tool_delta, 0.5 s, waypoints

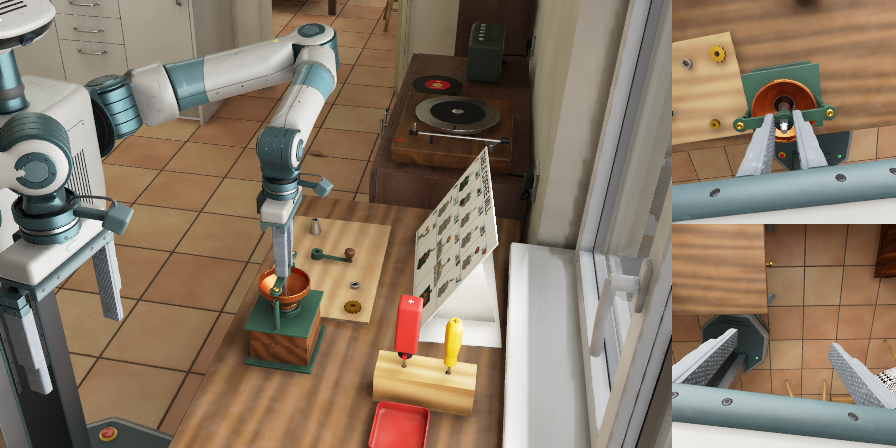R -307 620 694, 0 100 0, -36 0 -93, 128. L -95 870 1207, 0 100 0, -20 0 -98, 25. Base. Camera 1080, 0 54 84, 100 -1 0

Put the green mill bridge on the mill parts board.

R500500500500500500500 L503485437500500500489 B500500500
